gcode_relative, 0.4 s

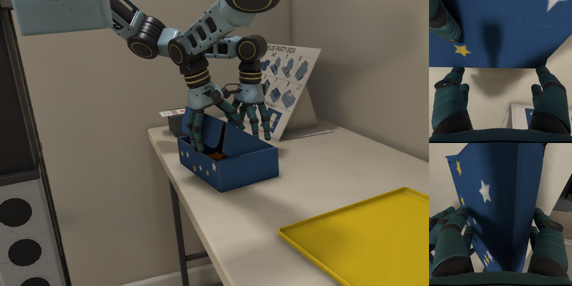R 349 41 108, 25 1 -97, -97 -6 -25, 102, tips 18 -59 133, 19 58 134, -19 60 133, -19 -57 134. L 469 117 80, -7 10 -99, -14 98 11, 112, tips 19 66 131, 19 -67 131, -19 -66 131, -19 66 131. Base. Camera 15 -870 389, 32 90 -30, 93 -36 -9

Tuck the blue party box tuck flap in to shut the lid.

T1 G91 G1 X-0.6 Y-0.3 Z-10.6 A-0.6 B9.5 C-0.1 S88.8
T1 M100 (index) 0.0 1.2 0.6
T1 M100 (middle) 0.0 1.2 -0.2
T1 M100 (ring) 0.0 1.1 0.2
T2 G91 G1 X0.0 Y0.0 Z0.0 A0.0 B0.0 C0.0 S101.6
T2 M100 (index) 0.0 1.2 0.0
